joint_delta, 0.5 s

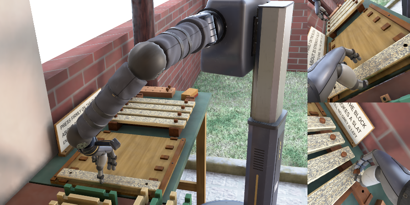R joints 59 28 -81 86 52 -46 18, 569 -30 63, 1 0 -100, 71 71 1, 10, tips 15 35 124, 24 60 125, 6 59 125, -10 43 56, -22 41 51. L joints 77 97 -124 86 145 -53 -122, 261 524 38, 0 0 -100, -28 96 0, 61, tips 15 -9 124, 24 -85 126, 7 -84 125, -10 -40 66, -22 -39 59. Torso joints 774. Base. Camera -424 1211 691, 52 -76 -39, -83 -55 -5

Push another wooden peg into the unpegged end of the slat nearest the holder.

R512505506516509482503511t500495500i500505500m500505500r499500500l501500501 L484460461467565526443489t500494500i500507500m500507500r500500500l500500499
